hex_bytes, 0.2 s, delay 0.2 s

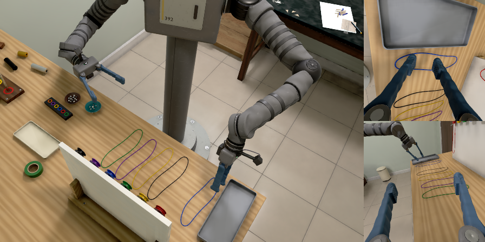R -219 922 837, 72 14 -68, -69 1 -73, 124. L 212 1025 496, -19 90 -40, -55 -43 -71, 36. Camera 1093, 6 80 60, 100 -8 0

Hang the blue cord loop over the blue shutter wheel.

8008008008008008000007AA79D8B7800800800B4C
